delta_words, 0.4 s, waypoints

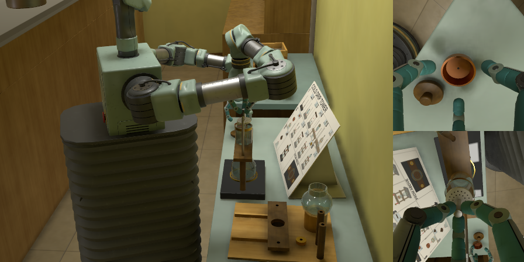R 133 653 1568, 6 100 1, -69 3 72, 9, tips 0 -13 147, 11 6 147, -11 7 146. L 160 883 2022, 0 100 0, 46 0 89, 70, tips 0 43 147, 37 -21 146, -37 -21 146. Base. Camera 933, -2 42 91, 100 4 0

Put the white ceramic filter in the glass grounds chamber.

R right 0 close 9t500504498i494496497m505497497 L right 1 down 2 away 2 tipaway 0 close 1i500500500m500500500 B500500500
